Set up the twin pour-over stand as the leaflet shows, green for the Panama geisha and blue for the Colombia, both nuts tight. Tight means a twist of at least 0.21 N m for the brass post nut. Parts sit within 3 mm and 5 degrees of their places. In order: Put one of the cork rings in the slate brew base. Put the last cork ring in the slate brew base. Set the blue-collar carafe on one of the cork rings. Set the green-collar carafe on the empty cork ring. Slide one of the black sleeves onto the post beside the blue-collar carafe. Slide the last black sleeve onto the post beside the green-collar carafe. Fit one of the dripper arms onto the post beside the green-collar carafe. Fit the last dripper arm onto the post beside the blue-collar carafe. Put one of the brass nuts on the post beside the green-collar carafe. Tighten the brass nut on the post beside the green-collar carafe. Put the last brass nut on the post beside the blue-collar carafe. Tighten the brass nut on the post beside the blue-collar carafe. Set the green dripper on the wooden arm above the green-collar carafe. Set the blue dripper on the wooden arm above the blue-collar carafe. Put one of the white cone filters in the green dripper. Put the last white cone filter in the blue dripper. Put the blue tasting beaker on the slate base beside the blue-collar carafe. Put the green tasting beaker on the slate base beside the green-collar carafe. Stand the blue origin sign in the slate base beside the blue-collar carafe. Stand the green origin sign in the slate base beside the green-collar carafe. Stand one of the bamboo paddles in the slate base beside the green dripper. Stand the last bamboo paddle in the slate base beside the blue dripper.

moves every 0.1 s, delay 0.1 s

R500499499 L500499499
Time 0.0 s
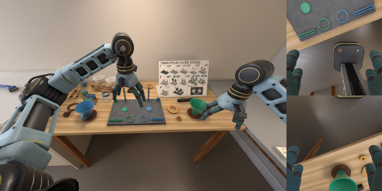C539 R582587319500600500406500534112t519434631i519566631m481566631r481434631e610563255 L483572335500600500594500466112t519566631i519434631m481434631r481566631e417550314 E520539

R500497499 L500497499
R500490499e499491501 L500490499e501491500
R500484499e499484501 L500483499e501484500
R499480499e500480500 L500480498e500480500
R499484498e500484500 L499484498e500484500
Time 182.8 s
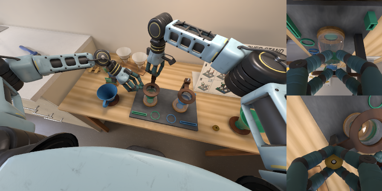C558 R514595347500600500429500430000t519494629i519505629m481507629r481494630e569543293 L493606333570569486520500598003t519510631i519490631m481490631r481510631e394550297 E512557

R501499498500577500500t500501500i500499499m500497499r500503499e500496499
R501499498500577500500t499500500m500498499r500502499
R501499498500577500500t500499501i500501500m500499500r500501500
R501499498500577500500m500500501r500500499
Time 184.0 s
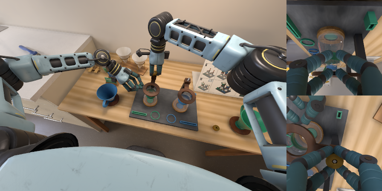C558 R514594347500600500513500599000t518491631i519506630m481511631r481494630e569541293 L493606333570570486520500598003t519510631i519490631m481490631r481510631e394550296 E512557

R501499499500577500500i500501501r500498501e499496499 Lm500499500
R501499499500577500500i500503501m500498500
R501499498500498500500t500501500r500496501
hold
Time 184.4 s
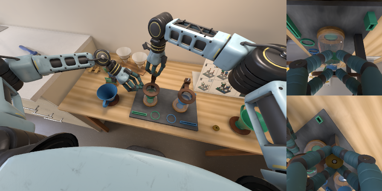C558 R514594347500600500580500560000t518489631i519503629m481512631r481497629e569540293 L493606333570569486520500598003t519510631i519490631m481490631r481510631e394550296 E512557

hold
Ri500502501m500498499r500498501 Lm500499501
hold
R501500499
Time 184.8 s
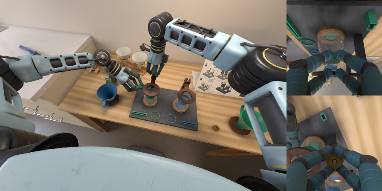C558 R514594347500600500559500581001t518491631i519507631m481510631r481493631e569541293 L493606333570569486520500598003t519510631i519490631m481490631r481510631e394550296 E512557

R501500499500512500500
R501500499500528500500
R501500499500531500500
R501500498500523500500
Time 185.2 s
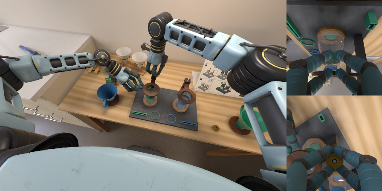C558 R514594347500600500570500572000t518490631i519506630m481511631r481494630e569541293 L493606333570569486520500598003t519510631i519490631m481490631r481510631e394550297 E512557

hold
Rm500498499 Lm500498500
Rr500496501
hold
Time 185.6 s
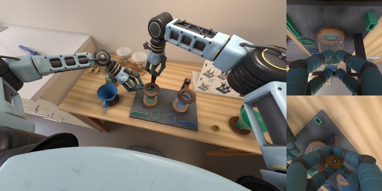C558 R514594347500600500579500561000t518490631i519505630m481512631r481496630e569541293 L493606333570569486520500598003t519510631i519490631m481490631r481510631e394550296 E512557

Rr500496501
Rt500501500i500501501m500499500r500498501
Rt500499500i500501500m500501500r500499500 Lm500498501
Rt500497500i500503500m500503500r500497500
Rt500495500i500505500m500505500r500495500
Rt500489500i500516501m500511500r500484501
Rt500492500i500520501m500508500r500480502 Lm500499501
Ri500522502m500505500r500477503
Ri500518501r500487501
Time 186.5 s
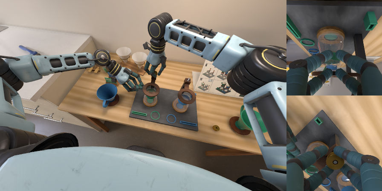C558 R514595347500600500579500561015t518480632i519511629m481520631r481487630e569541293 L493606333571569485520500598003t519510631i519490631m481489631r481510631e395550296 E512557

Ri500503501r500498501 Lm500501500
Ri500497500r500503500
Ri500494500 L500499499
R501499499i500496500m500499500r500503500 L499499500m500501499
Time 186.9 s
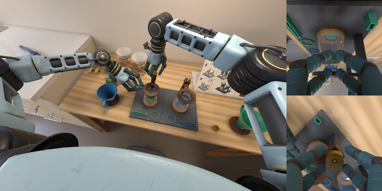C558 R514594347500600500579500561030t518479631i519525631m481521631r481476631e569541293 L493606333570569485520500598003t519510631i519490631m481489632r481510631e394550296 E512557

R501495499 L492497501
R501489499 L483494503
R501481499 L478492503
R500475498 L478492503
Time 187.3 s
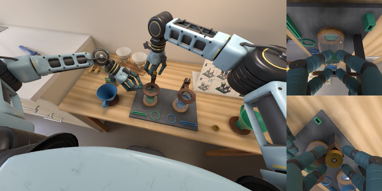C558 R514593347500600500579500561026t518479631i519521631m481520631r481479631e568541293 L491606333570570486520500598003t519510631i519490631m481490631r481510631e393550295 E512557

R501474498 L484495502
R501479498
R501486499
R501492499 L500499499
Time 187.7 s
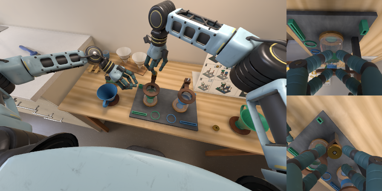C558 R514586347500600500580500561026t518479631i519521631m481520631r481479631e568538293 L485604334571569486520500598003t519510631i519490631m481490631r481510631e391550292 E512557

hold
hold
hold
R505500496501497500500 L497497498500500502500
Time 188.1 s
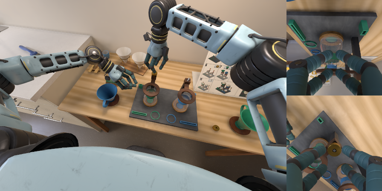C558 R514584347500600500579500561026t518479631i519521631m481520631r481479631e568537292 L485604334570570486520500598003t519510631i519490631m481490631r481510631e390550292 E512557

R510500492501493500500e513496497 L491495498501500504500
R522500483500484500500 L479490497502500508500
R533499474500474500500 L466484495503500513500
R546499465500464500500 L453478493504500518500
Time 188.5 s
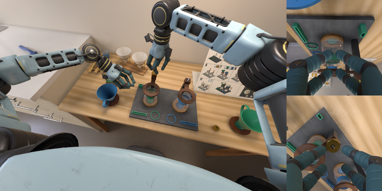C558 R518584345500600500573500568026t518479631i519521631m481520631r481479631e572536292 L481602334567573486520500598003t519510631i519490631m481490631r481510631e389549291 E512557

R555499458500456501500 L442473492504500522500
R562499453499451500500 L436470491505500524500
R564499451499448500500 L432469491505500526500
R565500450499447499500e561505456 L430469491505500527500
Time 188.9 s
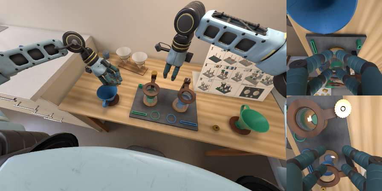C558 R534584333499600501536499593026t518479631i519521631m481520631r481479631e591537285 L463594332550586491520499598003t519510631i519490631m481490631r481510631e384546283 E512557

R565500450498446499500 L429469491505500527500
R566501450498446499500 L430469491505501527500
R566503450498446500500 L433470491504501527500
R565508451498447500500 L439473492504500525500
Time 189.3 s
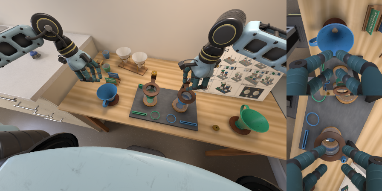C558 R554584318499600501479499598026t518479631i519521631m481520631r481479631e610539270 L441585330525597496520499598003t519510631i519490631m481490631r481510631e379545274 E512557

R564513451499447499500 L448477493503500521500
R561522453499447499500 L461483494502500516500
R558531455499446499500 L474488496501500511500
R554541459499446499500 L486493497
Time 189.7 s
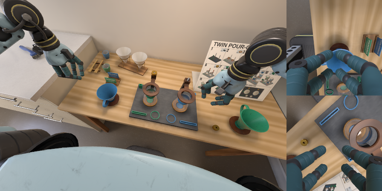C558 R576590303499600501425499566026t518479631i519521631m481520631r481479631e625545244 L424578328503600500520500598003t519510631i519490631m481490631r481510631e378545270 E512557

R550549462499447499500 L493497499500500504500
R546554465499448499500
R541556467499450499500
R534552472500456499500
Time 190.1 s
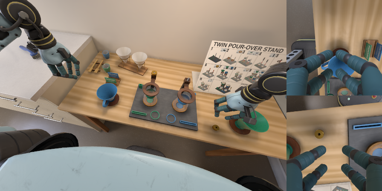C558 R589604293499600500403499523026t518479631i519521631m481520631r481479631e627548229 L422578328500600500520500598003t519510631i519490631m481490631r481510631e377545270 E512557

R527546478500464499500
R518535485500475499500
R510524491500485499500
hold
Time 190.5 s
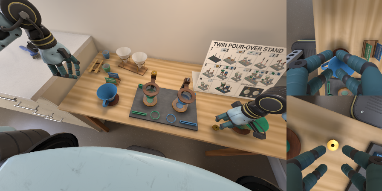C558 R597619287499600499401499483026t518479631i519521631m481520631r481479631e627549218 L422578328500600500520500598003t519510631i519490631m481490631r481510631e378545270 E512557

hold
hold
R500500499
R500500499
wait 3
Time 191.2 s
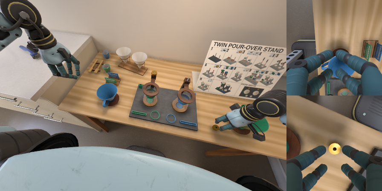C558 R598620286500600499402500481026t518479631i519521631m481520631r481479631e627549217 L422578328500600500520500598003t519510631i519490631m481490631r481510631e378545270 E512557

R499500499
R499500500
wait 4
R499505499
R499512499
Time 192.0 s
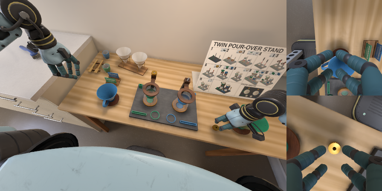C558 R598620286500600499402500481026t518479631i519521631m481520631r481479631e627549218 L422578328500600500520500598003t519510631i519490631m481490631r481510631e378545270 E512557

R499522499
R500528499501499500500
R500529500
R500527499
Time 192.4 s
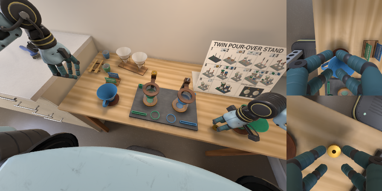C558 R597626287500600499402500481026t518479631i519521631m481520631r481479631e627550219 L422578328500600500520500598003t519510631i519490631m481490631r481510631e378545270 E512557

R500520499
R500514499 L499500499
hold
hold
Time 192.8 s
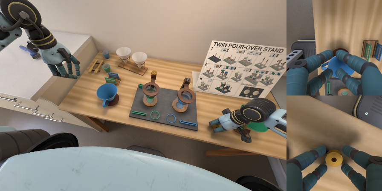C558 R597633287500600500402500480026t518479631i519521631m481520631r481479631e627552221 L422578328500600500520500598003t519510631i519490631m481490631r481510631e378545270 E512557

hold
hold
Rt500506500i500495500m500494500r500505500
Ri500490500
Rt500506500m500494500r500505500
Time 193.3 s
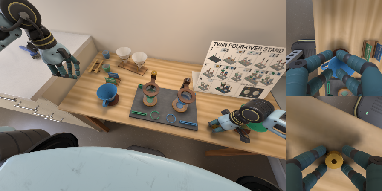C558 R597634287500600500402500480024t518480631i519520631m481520631r481480631e627552221 L422578328500600500520500598003t519510631i519490631m481490631r481510631e378545270 E512557

Rt500506500i500495500m500494500r500505500
Rt500505500i500497500r500505500
Rt500502499m500498499r500502499
Rt500505498i500492498m500493497r500507498
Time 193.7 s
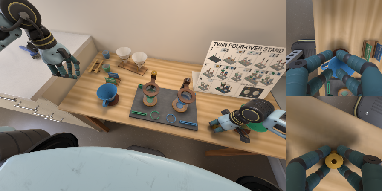C558 R597634287500600500402500480008t518488632i519512631m481512631r481486631e627552221 L422578328500600500520500598003t519510631i519490631m481490631r481510631e378545270 E512557

Rt500505498i500491497m500492497r500507497
Rt500504499i500494498m500494498r500505498
Rt500503499i500495498m500494498r500506498
Rt500503499i500494498m500494498r500507498
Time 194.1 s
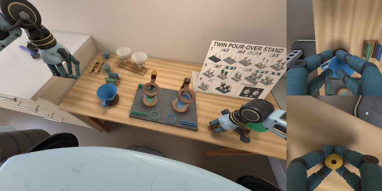C558 R597634287500600500402500480002t519490630i519509630m481510630r481489630e627552221 L422578328500600500520500598003t519510631i519490631m481490631r481510631e378545270 E512557

hold
Ri500495498r500506498
R499499499i500496498m500495498r500505498
R499495499t500502500i500497499m500496499r500504499
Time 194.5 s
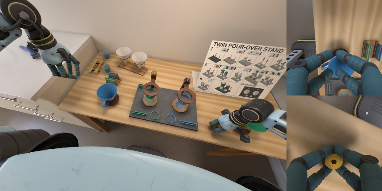C558 R597634287500600500402500480002t519491630i519508630m481510630r481489631e627552221 L422578328500600500520500598003t519510631i519490631m481490631r481510631e378545270 E512557

R499488499500499500500i500498499
R499475501500495500500
R497461504500489500500t500501499i500498499m500497498r500503498
R493447509500480500500t500500499i500499499m500498499r500502499
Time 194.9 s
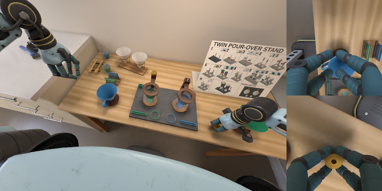C558 R597630287500600500402500478002t519491631i519509631m481510631r481488631e627551220 L421578328500600500520500598003t519510631i519490631m481490631r481510631e377545270 E512557

R489437514500471500500i500499500m500499499
R485431519499463500500
R481429523499459500500t500503499i500496498m500495498r500506497e501491530 Le500500500
R478431529499456500500t500504499i500492497m500492497r500509497
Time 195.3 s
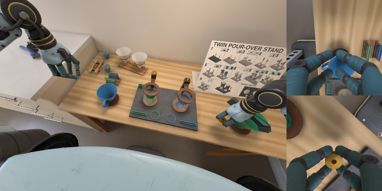C558 R593608292500600500416500445003t519490630i519509631m481510631r481488631e627549224 L422578328500600500520500598003t519510631i519490631m481490631r481510631e378545270 E512557

R474435534500455500500t500505498m500491496r500509496
R469444541500455500500
R463454548500455500500t499503499m500493498r500506498
R458466554500455500500t499502500i500496498m500494498
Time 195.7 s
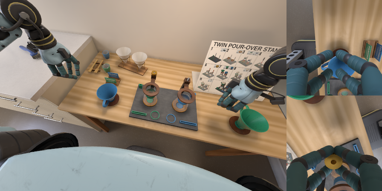C558 R586591302500600500446500416000t519492630i519507630m481509630r481489630e627546235 L422578328500600500520500598003t519510631i519490631m481490631r481510631e378545270 E512557

R455477558500456500500t499501500m500495498r500505498
R453487560501456500500i500497499m500496498r500505498e465490571
R453494561501457501500t499500500i500499499m500497499r500503499
R455499557501459501500t500499500m500498499r500502499
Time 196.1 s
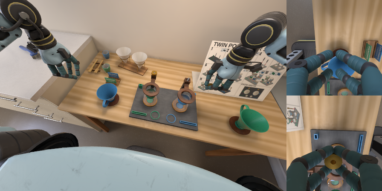C558 R572584320500600499490499401000t519492630i519507630m481509630r481488631e619543258 L422578328500600500520500598003t519510631i519490631m481490631r481510631e378545269 E512557

R460503552501463501500i500501500m500499499
R469508540502471500500t500499500r500501499
R478512527502479500500i500499500m500498499r500503499
R488513515t499502499i500496498m500495498r500505498
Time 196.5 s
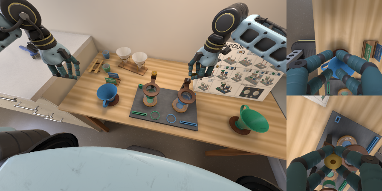C558 R560585335500600498528498404001t519491630i519508630m481510630r481488631e607542274 L422578328500600500520500598003t519510631i519490631m481490631r481510631e378545269 E512557

R495511506t499504498i500493497m500492497r500508497
R499507502i500493497r500509497
R500504500m500492497
Rt500504499i500493498m500492497
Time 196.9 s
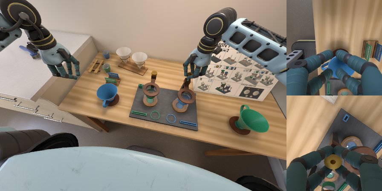C558 R558589338500600499535499406000t519492630i519506629m481509630r481489630e603543278 L421578328500600500520500598003t519510631i519490631m481490631r481510631e378545269 E512557

Rr500508497
hold
Rt500502499i500496498m500496498r500505498
Rt499501500i500498499m500498499r500503499
